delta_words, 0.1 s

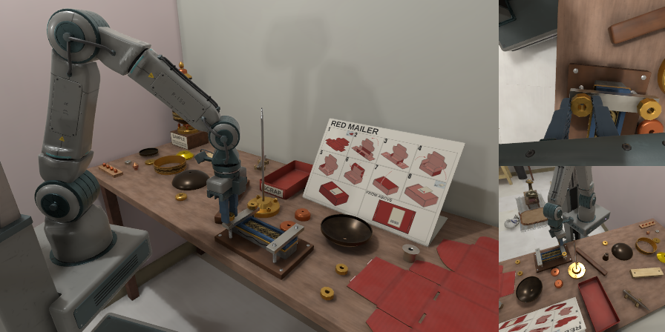R -66 440 692, -1 100 0, 51 1 86, 26. Base. Camera 528, -1 40 92, 100 3 0

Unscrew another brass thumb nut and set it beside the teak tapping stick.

R left 1 up 6 cw 5 close 26 B500500500
